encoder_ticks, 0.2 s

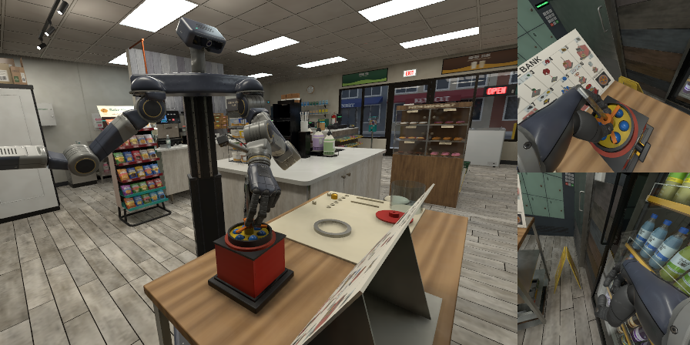R joints 78 59 -29 41 71 -82 -44, 430 -637 1073, 17 38 -91, 98 -17 11, 8, tips 17 31 106, 18 64 108, 7 43 74, -10 40 66, -21 39 59. L joints 11 51 -51 75 27 -71 46, 612 0 1076, -3 -28 -96, -100 2 2, 16, tips 17 -33 125, 24 -63 125, 6 -64 125, -10 -43 56, -22 -42 50. Torso joints 748. Base. Camera 1130 -170 1314, -91 35 -22, 37 93 -4
2936,2716,1723,2511,2861,1111,1546,8,17,31,106,18,64,108,7,43,74,-10,40,66,-21,39,59,2178,2624,1464,2901,2353,1244,2566,16,17,-33,125,24,-63,125,6,-64,125,-10,-43,56,-22,-42,50,748,0,0,2048

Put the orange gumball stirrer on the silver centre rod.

2936,2716,1723,2511,2861,1111,1546,8,18,30,106,18,64,108,7,43,74,-10,40,66,-21,40,59,2178,2624,1465,2901,2353,1244,2565,18,17,-31,125,24,-65,125,6,-66,125,-10,-43,56,-21,-42,50,748,0,0,2048
